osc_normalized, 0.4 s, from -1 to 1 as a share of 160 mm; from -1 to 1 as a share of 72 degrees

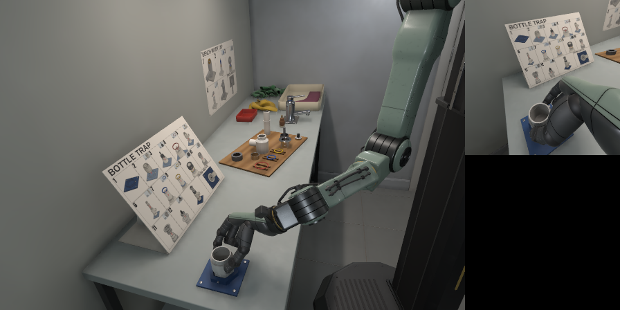R 601 280 61, 56 40 -73, 52 -85 -7, 33, tips 20 20 149, 20 91 150, 8 54 76, -14 52 67. Base. Camera 487 779 617, 11 -88 -47, -99 -7 -10

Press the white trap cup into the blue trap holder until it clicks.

[0.002, -0.002, -0.034, 0.000, 0.000, 0.000, 0.69, 0.000, 0.000, 0.000, 0.000, 0.000, 0.000, 0.000, 0.000, 0.000, 0.000, 0.000, 0.000, 0.000, 0.000, 0.000]
